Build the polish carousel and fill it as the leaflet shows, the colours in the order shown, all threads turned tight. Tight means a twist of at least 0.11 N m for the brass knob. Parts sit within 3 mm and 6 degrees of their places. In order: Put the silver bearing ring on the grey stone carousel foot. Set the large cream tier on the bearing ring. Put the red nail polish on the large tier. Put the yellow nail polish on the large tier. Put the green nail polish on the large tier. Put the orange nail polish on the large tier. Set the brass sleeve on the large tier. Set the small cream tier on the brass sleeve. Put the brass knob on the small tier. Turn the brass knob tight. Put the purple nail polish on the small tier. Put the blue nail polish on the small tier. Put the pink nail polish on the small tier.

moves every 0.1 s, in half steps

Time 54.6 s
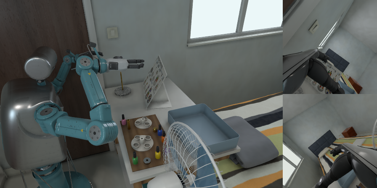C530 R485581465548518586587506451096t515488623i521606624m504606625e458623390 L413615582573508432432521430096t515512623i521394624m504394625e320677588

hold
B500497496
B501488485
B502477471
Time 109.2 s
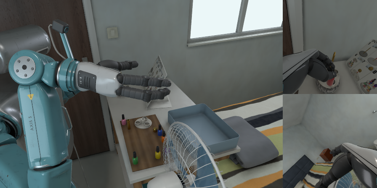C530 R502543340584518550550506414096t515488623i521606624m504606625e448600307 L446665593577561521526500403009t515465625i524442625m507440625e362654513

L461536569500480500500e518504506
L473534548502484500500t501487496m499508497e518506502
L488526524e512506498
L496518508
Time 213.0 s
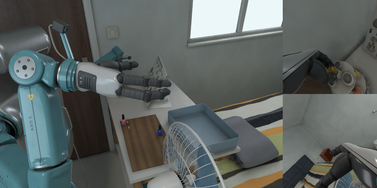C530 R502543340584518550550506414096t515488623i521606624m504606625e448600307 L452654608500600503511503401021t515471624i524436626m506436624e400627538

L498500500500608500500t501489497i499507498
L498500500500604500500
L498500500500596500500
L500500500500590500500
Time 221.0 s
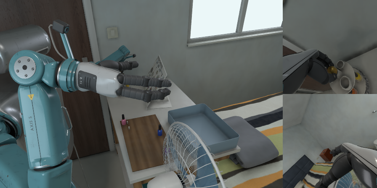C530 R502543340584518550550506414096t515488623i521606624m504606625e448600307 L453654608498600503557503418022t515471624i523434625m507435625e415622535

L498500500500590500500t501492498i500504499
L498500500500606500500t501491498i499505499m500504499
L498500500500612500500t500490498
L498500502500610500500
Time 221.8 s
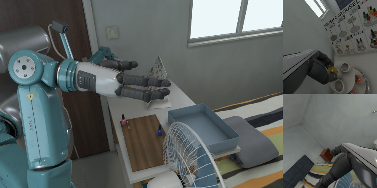C530 R501543340584518550550506414096t515488623i521606624m504606625e448600307 L452654608502600502423503436021t515471624i524435625m507435625e390628539

L500500500500580500500t500497500i500501500m500501500
L500500500500568500500t500501500i500499500m500499500
L500500500500516500500t500501500i500498500m500498500
L500500498500458500500t500502500i500498500m500498500
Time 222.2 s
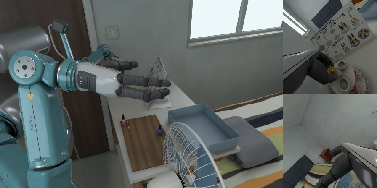C530 R502543340585518550550506414096t515488623i521606624m504606625e448600307 L452654608503600501404503473024t515472624i524434625m507434625e393619543

L500500498500426500500i500498500m500498500e474562478
L500500500500418500500
L502500500500414500500
L502500498500410500500t500501500
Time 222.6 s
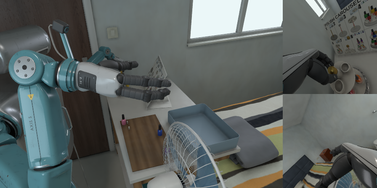C530 R502543340585518550550506414096t515488623i521606624m504606625e448600307 L452654608502600502435503424027t515474624i524432625m507432625e390630538

L502500498500402500500t500502500
L502500500500396500500
L502500502502388500500m500499500
L502500502502388500500t500497500i500503500m500502500
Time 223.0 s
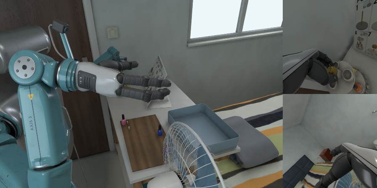C530 R502543340585518550550506414096t515488623i521606624m504606625e448600307 L452655608500600503504503400029t515475624i524432625m507431625e400629537

L502498500500402500500t500498500i500501500m500501500
L500498500500416502500t500494499i499503500m500502500
L500500500500442502500t500497500i500503500m500503500
L500500498500500500500t500497500i500502500m500501500e510506492
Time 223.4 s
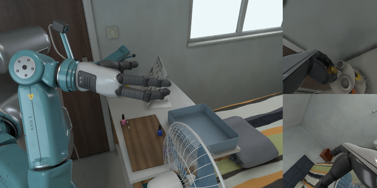C530 R502543340585518550550506414096t515488623i521606624m504606625e448600307 L453654608498600502558503418024t515472624i524434625m507433625e419619534

L498500500500550500500t501493498i500503499m500503499e452554499
L496502500500580500500t501489497i499505498m500505498
L498502500500600500500t501490497
L498500500500612500500t500489497i499506498m500505498
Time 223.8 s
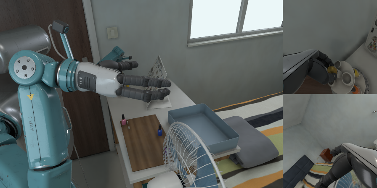C530 R502543339584518550550506414096t515488623i521606624m504606625e448600307 L453655608499600503514503401021t516470624i524435625m507434625e405630535

L498500500500614500500i499506499
L498498502500606500500
L500498502500598498500
L500500502500592498500
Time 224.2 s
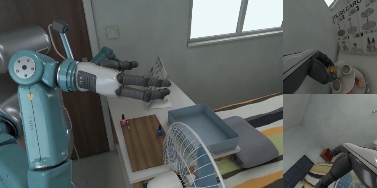C530 R502543340584518550550506414096t515488623i521606624m504606625e448600307 L452655608501600503448503414021t516470624i524435625m507434625e392632537

L500500500500588498500
L500498500500582500500t500495499i500503499m500502499
L502500500500580500500t501500500i500499500m500501500
L500500502500544500500t501501500m500499500
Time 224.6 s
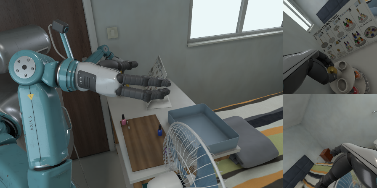C530 R502543340584518550550506414096t515488623i521606624m504606625e448600307 L452655608503600502405503468023t515472624i524435625m507434625e393621542

L498498500500484498500t500501500i500498500m500498500
L500500498500438500500t500501500i500498500m500497500
L500500498500422500500i500498500m500498500
L500500500500416500500t500501500i500498500
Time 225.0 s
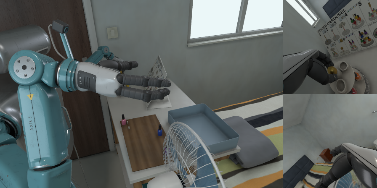C530 R501543339585518550550506414096t515488623i521606624m504606625e448600307 L452654608502600502419503441027t515473624i524432625m507431625e390627540

L502500500500412500500t500501500
L502500500500406500500t500502500
L502500500500398500500
L502500500500392500500
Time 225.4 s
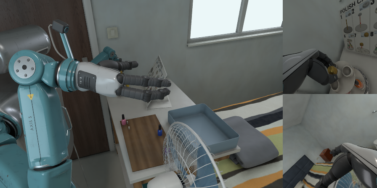C530 R502543340585518550550506414096t515488623i521606624m504606625e448600307 L452655608501600503465503406028t515474624i524431625m507431625e394631537

L502500500502386500500
L502498500502394500500t500495500i500505500m500504500
L502498500500410500500
L500500500500424500500m500504500
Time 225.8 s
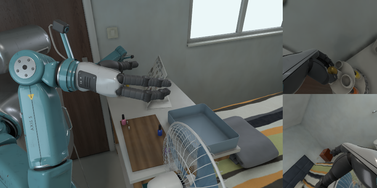C530 R502543340585518550550506414096t515488623i521606624m504606625e448600307 L453654608499600503547503412024t515472624i524434625m507434625e413624535

L500500500500470502500i500501500m499500500
L500500498500528502500t501493498i499502499m500502499e480534496
L498502500500568500500t502489497i499505498m500504498
L496502500500590500500
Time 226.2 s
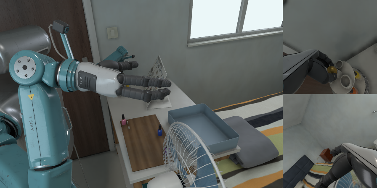C530 R502543340584518550550506414096t515488623i521606624m504606625e448600307 L453655608499600503540503408021t516470624i524434625m506434625e412626534

L498500500500606500500i499507499m500505499
L498500500500612500500t500490498i499506499
L498498502500610500500
L498500502500604498500t499490497
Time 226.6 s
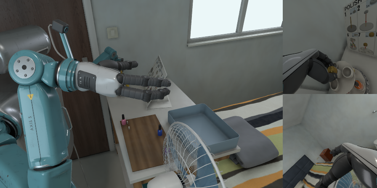C530 R501543340584518550550506414096t515488623i521606624m504606625e448600307 L452655608500600503474503404021t516470624i524435626m506435625e395633536

L500500502500596498500
L500500502500588498500t499492497
L500500502498584500500t500494499i499504499m500503499
L500500500498580500500t500498500i500501500m500501500
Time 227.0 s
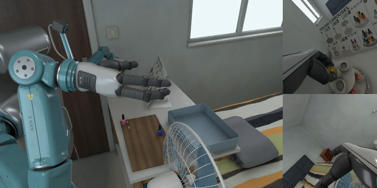C530 R502543340584518550550506414096t515488623i521606624m504606625e448600307 L452655608502600502415503448021t516471624i524435625m506435625e391627540

L500500500500568500500t501500500i500499500m500499500
L500500500500516498500t500501500i500498500m500498500
L500500500500458500500t500501500i500498500m500498500
L500500498500426500500t500501500i500497500m500497500
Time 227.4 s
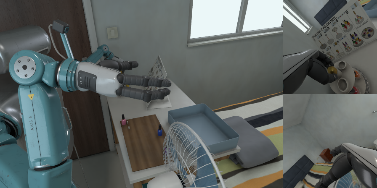C530 R502543340584518550550506414096t515488623i521606624m504606625e448600307 L452655608503600501408503460025t516473624i524433626m506433625e392623541

L500498500500418500500t500502500
L500500500500414500500m500499500e504540478
L502502498500410500500
L504500498502402500500t500501500
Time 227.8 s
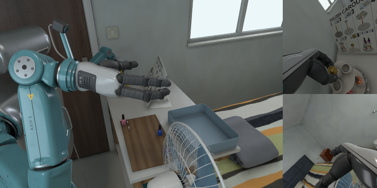C530 R502543340585518550550506414096t515488623i521606624m504606625e448600307 L452655608501600502449503414029t516474624i524431626m506431625e392632537

L502500500502394500500
L502500500500388500500
L502500502500388500500t499497500i500503500m500503500
L502498502500402500500t499496500i500505500m500505500
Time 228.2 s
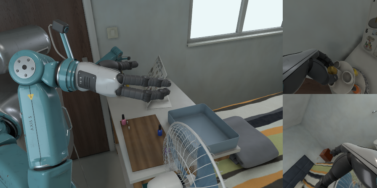C530 R502543340585518550550506414096t515488623i521606624m504606625e448600307 L453655608499600503525503403028t516474624i524431626m506432625e407628536

L502498500500418500500t500499500i500501500m500501500
L500498500500434502500t501495499i500502499m500501499
L500498500500462502500t502490498i499504499m500503499
Lt501488497i499505499m500505498
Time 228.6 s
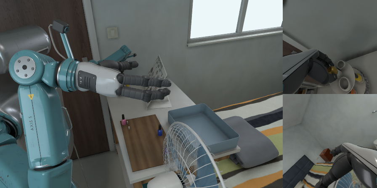C530 R502543340585518550550506414096t515488623i521606624m504606625e448600307 L453654608498600502566503425023t515471624i524434625m506433625e422616533

L498500500i499505499m500505498
Lt501489497i499506498m500506498
hold
hold
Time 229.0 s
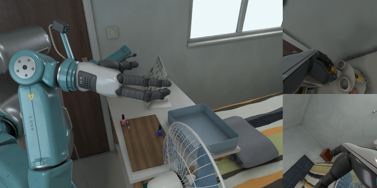C530 R502543340584518550550506414096t515488623i521606624m504606625e448600307 L453655608498600502566503425021t515471624i524435625m507435625e422617533

L500500500500522500500
L500500500500550500500
L498500500500568500500
L498500500500588500500e412560507
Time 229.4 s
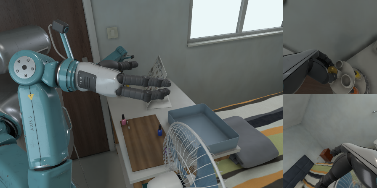C530 R502543340584518550550506414096t515488623i521606624m504606625e448600307 L453655608498600503534503406021t515471624i523435625m507435625e412625535

L498500500500606500500
L498500500500612498500
L498500500500610498500
L498500500500602500500
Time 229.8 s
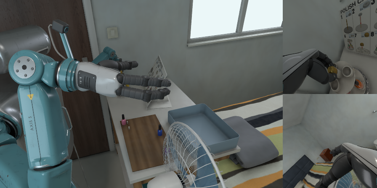C530 R502543340584518550550506414096t515488623i521606624m504606625e448600307 L452655608501600503457503410021t515470624i524435625m507435625e395633536

L498500500500594500500
L500500502498588498500
L500500502498584498500t500492498i500505499m500504499
L500500500500582498500t500497500i500502500m500502500
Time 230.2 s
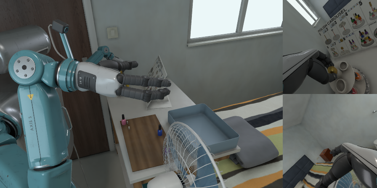C530 R502543340584518550550506414096t515488623i521606624m504606625e448600307 L452655608503600502412503453021t515471624i524435625m507434625e391627540

L500500500500572500500t500501500i500499500m500499500
L500500500500520500500i500498500m500499500
L500500500500462500500t500501500i500498500m500498500
L500502498500430500500t500501500i500498500m500498500
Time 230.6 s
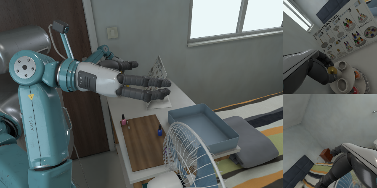C530 R502543340584518550550506414096t515488623i521606624m504606625e448600307 L452655608503600502408503461025t515473624i524433625m507433625e392623541

L500500500500420500500i499500500
L500500500500414500500
L502500498500410500500t500502500i500499500
L502500498500402500500
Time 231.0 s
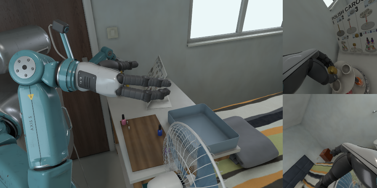C530 R502543340585518550550506414096t515488623i521606624m504606625e448600307 L452655608501600503447503415027t515474624i523432625m507431625e391631538

L502500500500396500500
L502500502502390500500
L502500502502386500500t500497500i500502500m500502500
L502498500502398500500t500495500i500504500m500505500
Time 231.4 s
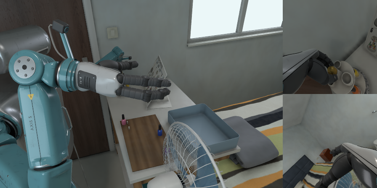C530 R502543340585518550550506414096t515488623i521606624m504606625e448600307 L452655608499600503523503403028t515474624i524432625m507432625e405628536

L502498500500416500500i500504500
L500500500500440500500t500497499i500501500m500501499
L500500498500494500500t501493498i500501499m500502498e518500492
L500500498500546502500t502489497i499503499m499504498e460548497
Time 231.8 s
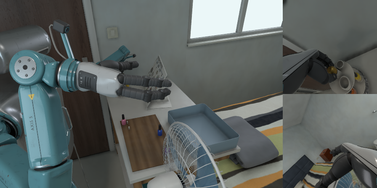C530 R502543340584518550550506414096t515488623i521606624m504606625e448600307 L453655608498600503553503415022t515470624i524434625m507434625e418621534

L496500500500578500500i499505498m499506498
L496500502500598500500i499505499
L498500502500610500500
L498498500500612500500t499490498
